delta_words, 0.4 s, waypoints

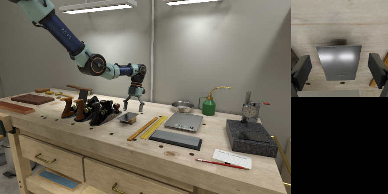R -71 337 964, -13 95 -28, 90 0 -44, 88. Base. Camera 391, 0 26 97, 100 -1 0

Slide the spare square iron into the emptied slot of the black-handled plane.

R left 1 down 22 tipnear 2 tipleft 1 B500500500
